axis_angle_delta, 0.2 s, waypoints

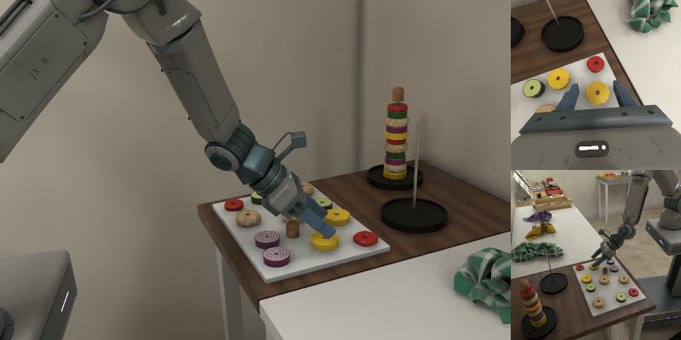R 607 260 60, 70 -6 -71, -8 -100 1, 65. Camera 395 -552 494, 11 93 -36, 99 -14 -6

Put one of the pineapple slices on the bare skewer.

position: 0.1 -0.1 -2.9; gripper: 6.0
